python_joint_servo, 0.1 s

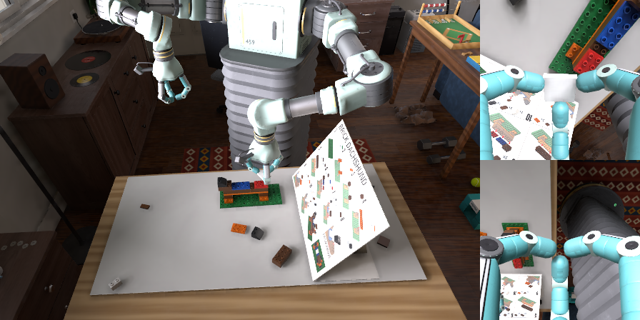R joints 106 43 -99 120 -112 104 44, 419 -181 341, 0 0 -100, -100 1 0, 10, tips 0 -13 133, 11 7 133, -11 6 133. L joints 86 37 -104 105 -124 89 -46, 475 175 177, 0 0 -100, 1 -100 0, 31, tips 0 26 133, 22 -13 133, -17 -9 131. Torso joints 491. Base. Camera 1120 458 906, -63 -36 -68, -45 89 -5
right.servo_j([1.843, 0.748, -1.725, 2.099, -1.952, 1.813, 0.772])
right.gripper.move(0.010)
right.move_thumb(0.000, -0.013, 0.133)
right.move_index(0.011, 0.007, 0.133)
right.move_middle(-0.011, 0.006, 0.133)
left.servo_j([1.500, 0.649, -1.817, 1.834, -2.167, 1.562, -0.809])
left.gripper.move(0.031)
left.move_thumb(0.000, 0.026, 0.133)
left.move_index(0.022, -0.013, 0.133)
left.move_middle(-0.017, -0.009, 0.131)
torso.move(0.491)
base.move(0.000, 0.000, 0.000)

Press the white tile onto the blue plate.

right.move_middle(-0.012, 0.007, 0.133)
left.servo_j([1.452, 0.482, -1.862, 1.756, -2.179, 1.489, -1.003])
left.gripper.move(0.016)
left.move_thumb(0.000, 0.022, 0.131)
left.move_index(0.017, -0.006, 0.129)
left.move_middle(-0.015, -0.009, 0.130)
